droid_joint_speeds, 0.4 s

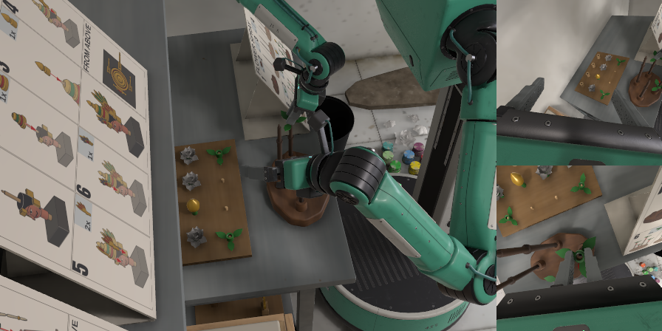R joints 83 16 -117 130 52 -89 -38, 377 -53 222, 35 -13 -93, -34 -94 0, 18. L joints 27 45 9 121 -91 90 -49, 533 309 522, 48 -69 -55, -87 -25 -43, 110. Torso joints 780. Camera 728 1007 1467, -13 -60 -79, -96 27 -5

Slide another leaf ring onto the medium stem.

[-0.10, -0.01, -0.09, -0.09, -0.13, 0.05, 0.00, 1.00, 0.00, 0.00, 0.00, 0.00, 0.00, 0.00, 0.00, 0.00, 0.000]
